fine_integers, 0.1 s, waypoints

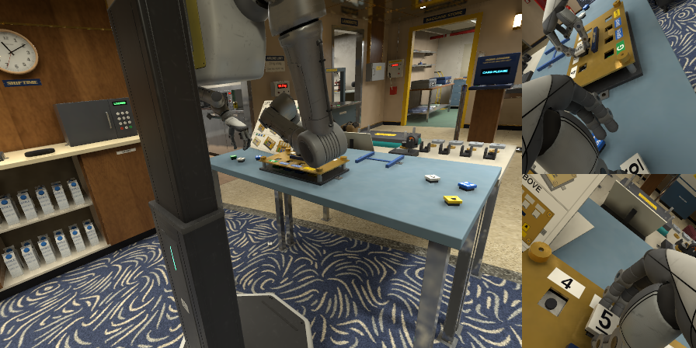R 457 62 920, 0 0 -100, 100 0 0, 26, tips 15 30 134, 25 73 135, 7 72 135, -11 47 60. L 356 363 929, 0 -1 -100, -32 95 -1, 44, tips 14 -21 134, 25 -81 135, 6 -81 135, -11 -44 71. Base. Camera -352 -622 1196, 61 72 -33, 74 -66 -9
45713,6175,91963,22148,22253,29,2595,1523,3025,13396,2539,7253,13530,739,7226,13535,-1066,4687,6024,35625,36279,92942,5148,-30982,88,4435,1366,-2060,13399,2548,-8089,13546,641,-8140,13515,-1052,-4388,7076,0,0,0

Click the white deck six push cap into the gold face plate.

45758,6131,91953,22053,22348,30,1233,1723,6126,12200,2431,5654,13030,570,5611,12927,-1064,4614,6057,35745,37068,91718,6323,-30837,117,4426,1370,-2133,13379,2530,-7996,13543,641,-8150,13515,-1054,-4390,7043,-14,42,12
